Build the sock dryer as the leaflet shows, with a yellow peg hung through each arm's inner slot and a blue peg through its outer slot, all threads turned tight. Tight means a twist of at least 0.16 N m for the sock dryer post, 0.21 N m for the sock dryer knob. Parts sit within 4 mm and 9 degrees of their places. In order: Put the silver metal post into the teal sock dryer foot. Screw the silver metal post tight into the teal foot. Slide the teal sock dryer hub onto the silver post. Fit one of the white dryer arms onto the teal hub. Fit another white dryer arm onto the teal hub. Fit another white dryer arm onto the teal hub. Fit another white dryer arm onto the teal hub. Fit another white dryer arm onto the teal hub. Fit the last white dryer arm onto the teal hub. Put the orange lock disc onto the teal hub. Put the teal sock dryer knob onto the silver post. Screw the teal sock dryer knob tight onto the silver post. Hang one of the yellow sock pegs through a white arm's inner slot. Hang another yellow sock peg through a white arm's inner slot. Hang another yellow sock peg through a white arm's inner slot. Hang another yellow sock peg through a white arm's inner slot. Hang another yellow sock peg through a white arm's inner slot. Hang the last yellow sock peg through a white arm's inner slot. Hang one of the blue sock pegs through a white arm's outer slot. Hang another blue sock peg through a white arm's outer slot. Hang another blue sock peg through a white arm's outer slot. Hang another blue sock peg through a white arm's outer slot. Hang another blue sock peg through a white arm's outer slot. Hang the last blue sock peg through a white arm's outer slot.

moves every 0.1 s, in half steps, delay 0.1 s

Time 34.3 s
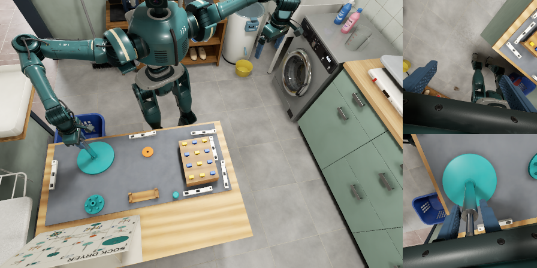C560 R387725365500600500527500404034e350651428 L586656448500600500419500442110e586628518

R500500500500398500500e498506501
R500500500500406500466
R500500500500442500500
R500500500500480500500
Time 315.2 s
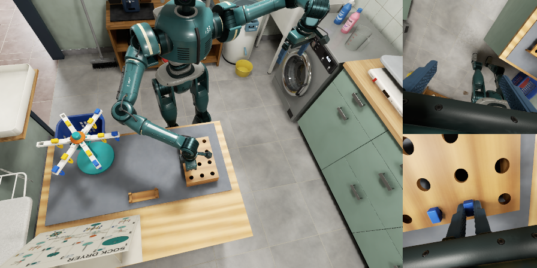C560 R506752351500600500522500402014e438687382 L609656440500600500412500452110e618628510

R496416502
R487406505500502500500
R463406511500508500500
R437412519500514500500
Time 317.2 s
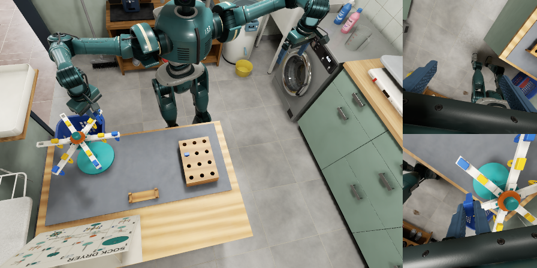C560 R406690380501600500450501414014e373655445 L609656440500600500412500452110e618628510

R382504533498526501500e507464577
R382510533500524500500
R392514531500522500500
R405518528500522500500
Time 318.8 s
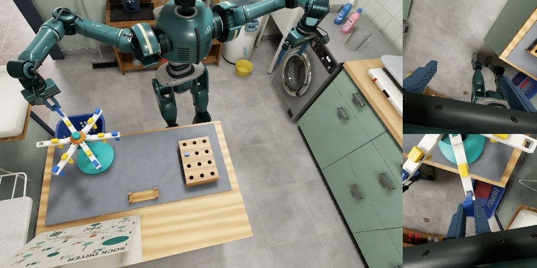C560 R362698392500600500425500434014e374647467 L609656440500600500412500452110e618628510

R500510500
hold
R500502500
hold
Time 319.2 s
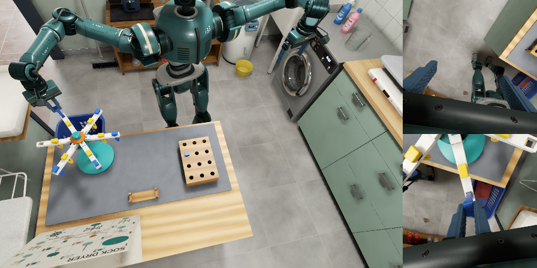C560 R362700392500600500425500434014e374647467 L609656440500600500412500452110e618628510

hold
R500512500
R500528500
R500540500e496518502
R500546500e496518502
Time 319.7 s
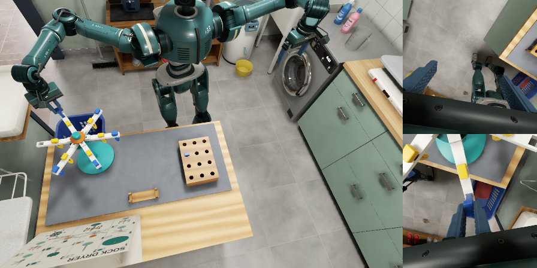C560 R362704392500600500425500434014e374648467 L609656440500600500412500452110e618628510

R499540498
R500530500500500500510
R502516499
R500506500
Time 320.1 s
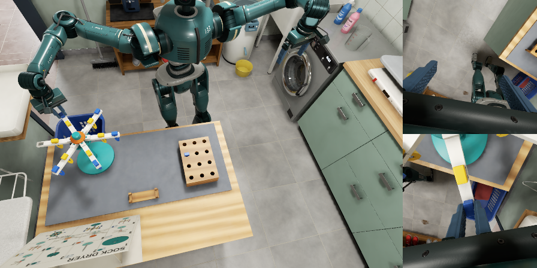C560 R362712392500600500425500434020e374651467 L609656440500600500412500452110e618627510

hold
hold
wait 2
R517466493500496500509
R536436488500492500500
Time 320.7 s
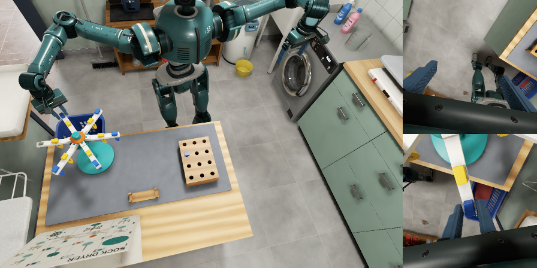C560 R362712392500600500425500434024e373651467 L609656440500600500412500452110e618628510

R565440478499486498500
R589458468498480496500e497502471
R605476462499476492500
R615488460498474490500
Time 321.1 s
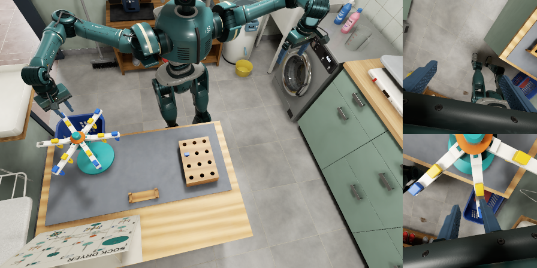C560 R376700387501600499433500426033e374649463 L609656440500600500412500452110e618628510

R621498462497474493500
R622506466495474493500
R624514465495472493500
R623522468497472493500e504528421
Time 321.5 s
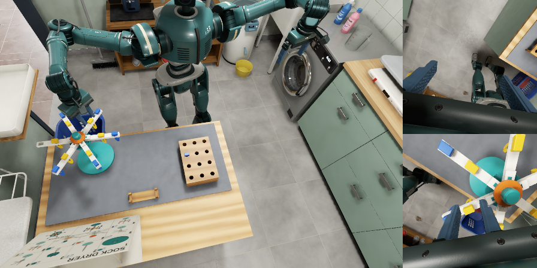C560 R403699379508600498449502414033e373651451 L609656440500600500412500452110e618628510

R622530470496474495500
R621536473495474498500
R624544476497474499500
R622550476498474501500
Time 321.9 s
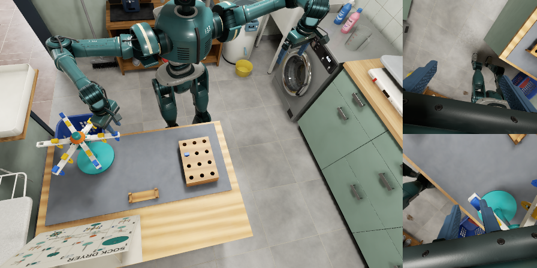C560 R430706373511599497468501405033e376656432 L609656440500600500412500452110e618627510

R623558478497474503500
R624562480497474503500
R621562484498474505500
R622564487499472507500
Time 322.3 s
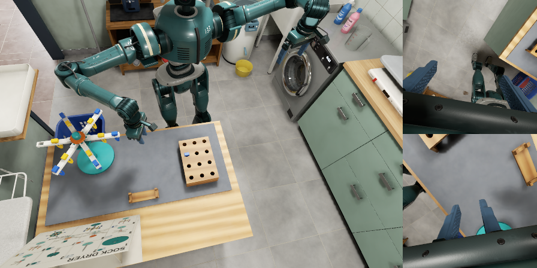C560 R458718368510600498488499401033e388667408 L609656440500600500412500452110e618627510

R623564489499472509500
R621560490499474509500e616550429
R614554493499476509500e611536444
R597548495500478506500
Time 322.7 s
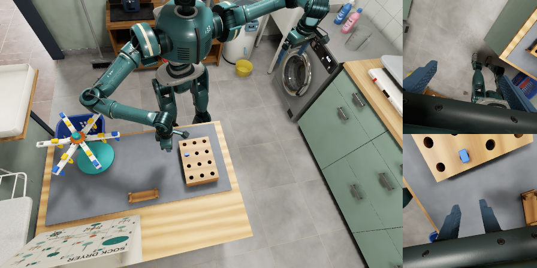C560 R485733366504600499509499400033e412680390 L609656440500600500412500452110e618627510

R572538497500484504500
R544528497499490503500
R521514498
hold
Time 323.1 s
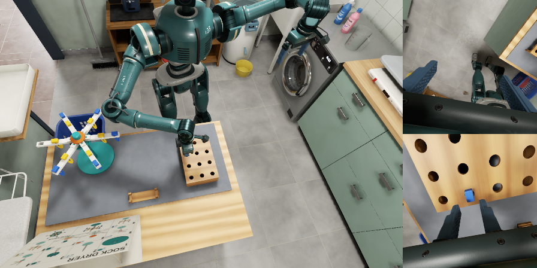C560 R502741366499600500522500402033e429686384 L609656440500600500412500452110e618628510

hold
hold
hold
hold
R497500499
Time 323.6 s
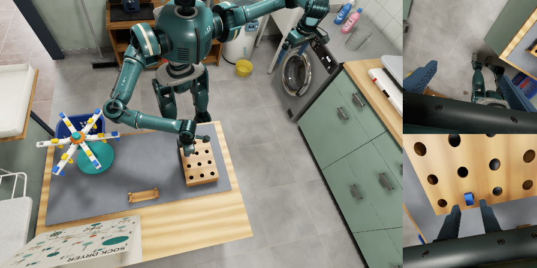C560 R503742366499600499522500402033e430686384 L609656440500600500412500452110e618628510

hold
hold
hold
R501512502502500499500
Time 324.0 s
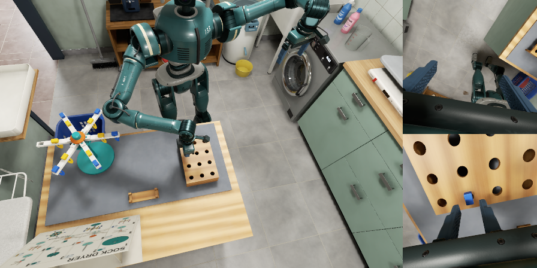C560 R503742366499600499522500402033e430686384 L609656440500600500412500452110e618628510

R501524502
R503532501
R503532501499500498500
R501528502
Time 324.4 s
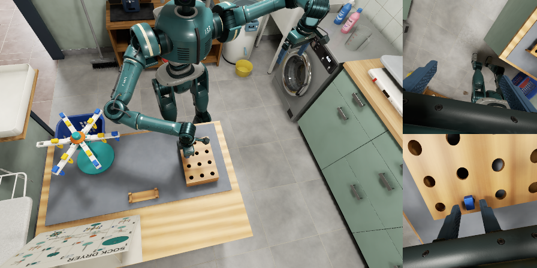C560 R503747366500600500522500402033e430688384 L609656440500600500412500452110e618628510

R500522500
R500512500
R500506500
hold
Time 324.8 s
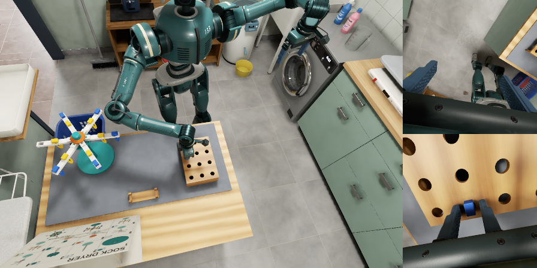C560 R503751366500600500522500402033e430690385 L609656440500600500412500452110e618628510

hold
R500500500500500500466
hold
hold
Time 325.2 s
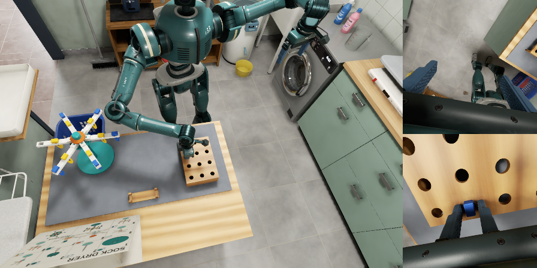C560 R503751366500600500522500402024e430690385 L609656440500600500412500452110e618628510

hold
hold
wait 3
R500472500
R500440500
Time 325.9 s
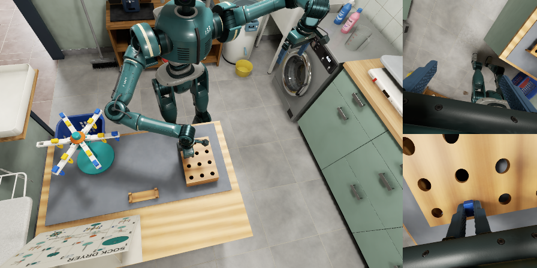C560 R503751366500600500522500402014e430690385 L609656440500600500412500452110e618628510

R496418502500502500500
R487408501500508500500
R461408499501522502500
R432414497503538503500
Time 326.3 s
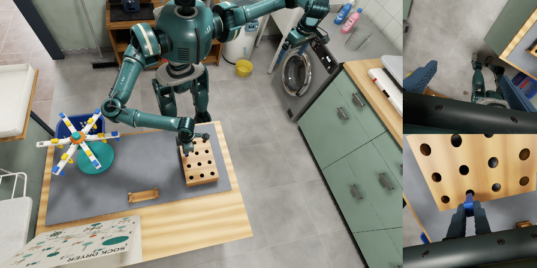C560 R502735366501600500519499402014e428684383 L609656440500600500412500452110e618628510

R405420495504556505500
R386428495504568509500
R376434496503574507500
R373440495500576506500
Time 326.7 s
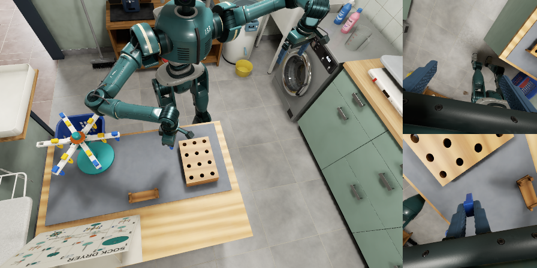C560 R482717365497600502479501402014e413675388 L609656440500600500412500452110e618628510

R370444494500576504500
R370446494497576503500
R372448493494576502500
R374450493494576500500
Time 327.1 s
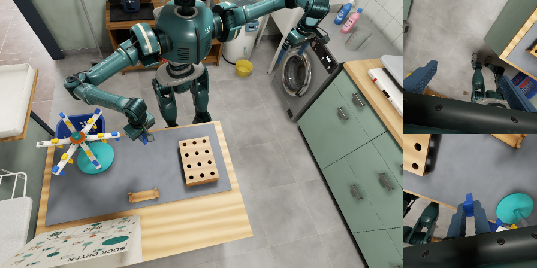C560 R453704363496600503429499430014e394668401 L609656440500600500412500452110e618628510

R373454491493576499500
R373458491490576497500
R373460491488576498500
R373464491488574498500
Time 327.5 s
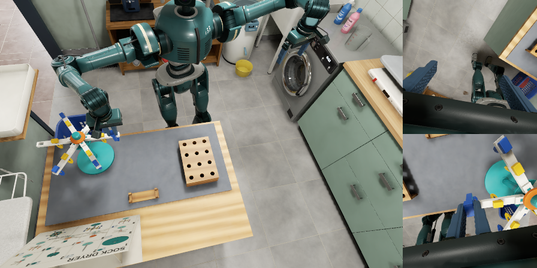C560 R425693361498600499402498482014e381662418 L609656440500600500412500452110e618628510

R373470491490574497500e478492552
R373476491492576497500e485498538
R374486493495576498500
R374496493497576497500
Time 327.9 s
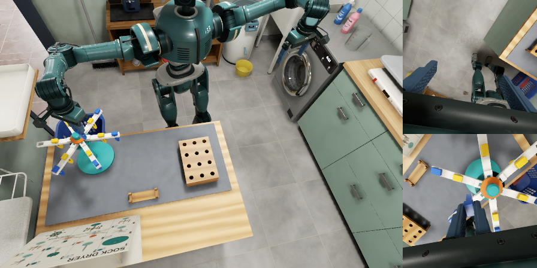C560 R397686359498600492408502540014e376659430 L609656440500600500412500452110e618628510

R374508493498576496500e497486514
R376520492500574496500
R385532493504568494500
R400542493506560493500
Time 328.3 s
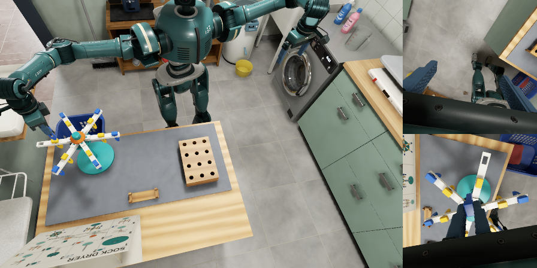C560 R368687358497600493446505584014e375657433 L609656440500600500412500452110e618627510

R427544495509544494500
R456538498509528496500
R482522499506514500500
hold
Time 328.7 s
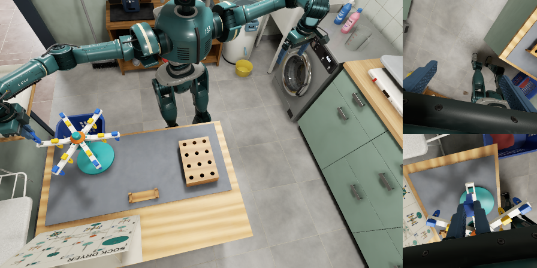C560 R351696357501600499479501598014e378658426 L609656440500600500412500452110e618627510

hold
R500500500
hold
R501506502
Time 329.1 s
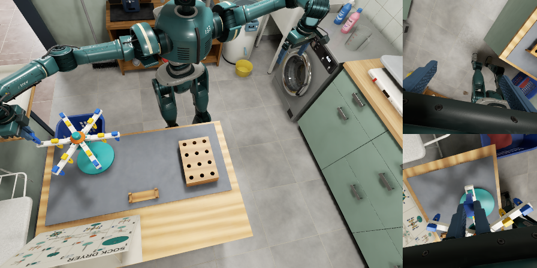C560 R351697357501600500481500598014e378659425 L609656440500600500412500452110e618627510

R502510504500498500500
R501510502
R500510500
R502512499
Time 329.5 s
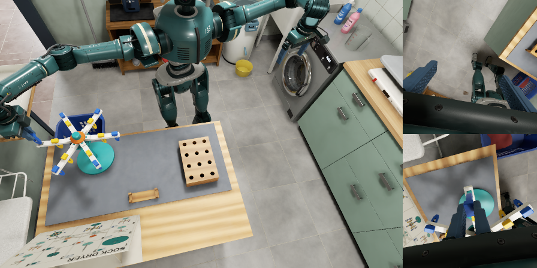C560 R351699357501600500480500598014e378658426 L609656440500600500412500452110e618627510

R500510500
hold
hold
R502512499
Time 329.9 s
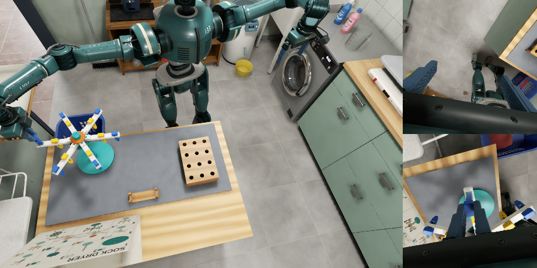C560 R351700357501600500480500598014e377658427 L609656440500600500412500452110e618627510

R502528499
R499540498
R500544500
R500540500
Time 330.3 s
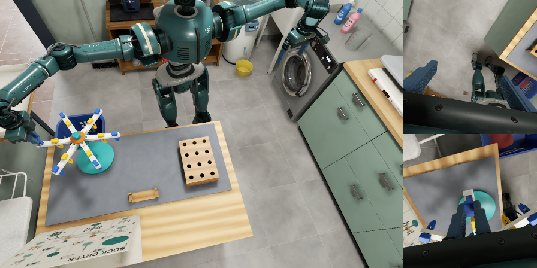C560 R351707357501600500480500598014e377658428 L609656440500600500412500452110e618627510

R500530500500500500510
R500516500
hold
hold
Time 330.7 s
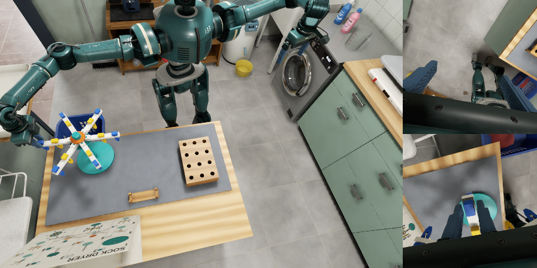C560 R351713357501600500480500598024e377658428 L609656440500600500412500452110e618627510

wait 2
R500474500
R502446499500500500540
R514436497500496500540
R531438492500490500540e503506492
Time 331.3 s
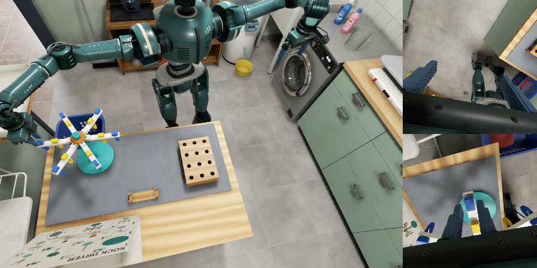C560 R351707357501600500480500598027e377658428 L609656440500600500412500452110e618627510

R554450485497482499534
R577462477494476496500
R593474475493472494500
R601484472491468493500
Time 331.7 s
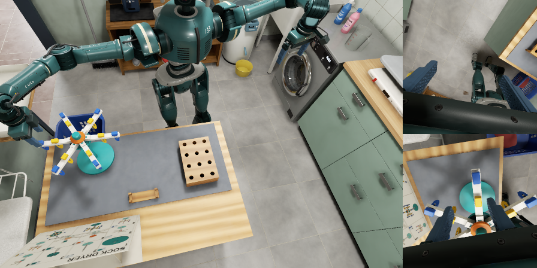C560 R362695354502600498468503595063e377658427 L609656440500600500412500452110e618627510

R605492471491468495500
R606498470492468497500
R607502472495466498500
R605506472496466500500
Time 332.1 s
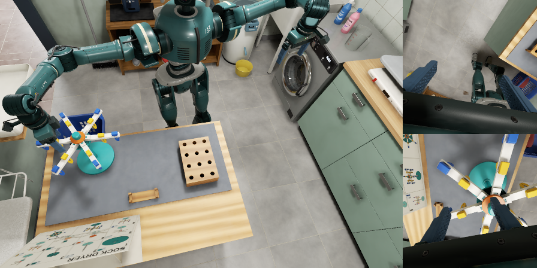C560 R386693348507599492446510583070e378659424 L609656440500600500412500452110e618627510

R604508473496468502500
R602510474499468503500
R602512474502468506500
R602512474503468507500
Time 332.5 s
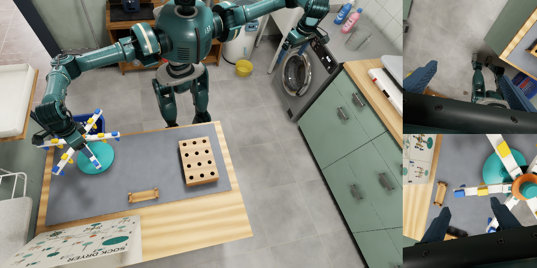C560 R409695342508599492426511567070e383662415 L609656440500600500412500452110e618627510

R604510473505468507500
R600512475507468506500
R592512476507470506500
R582510480507474506500e561504447
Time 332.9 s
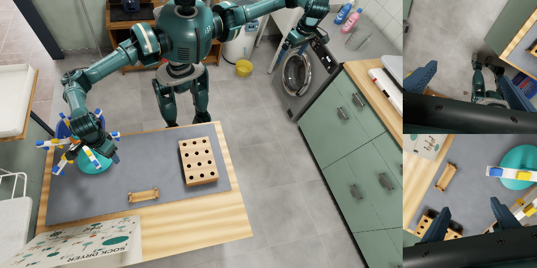C560 R432697336503600497412504546070e395668400 L609656440500600500412500452110e618627510

R561506486504480505500
R537504491501488502500
R516504496
hold
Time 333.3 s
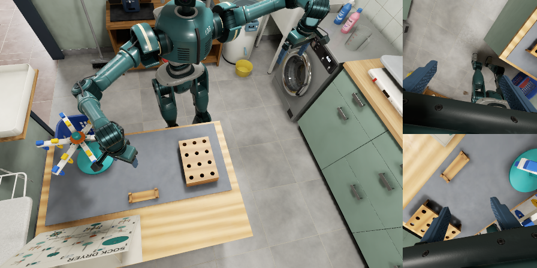C560 R446699333500600501405499532070e406668391 L609656440500600500412500452110e618628510

hold
R500500500
hold
hold
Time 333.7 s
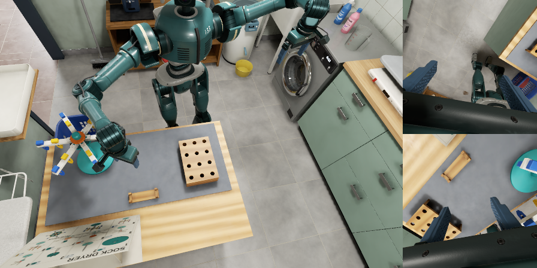C560 R447699333500600501405500532070e406668391 L609656440500600500412500452110e618628510

hold
hold
hold
hold
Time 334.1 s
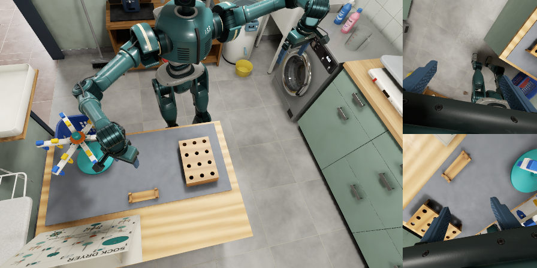C560 R447699333500600501405500532070e406669391 L609656440500600500412500452110e618628510

done
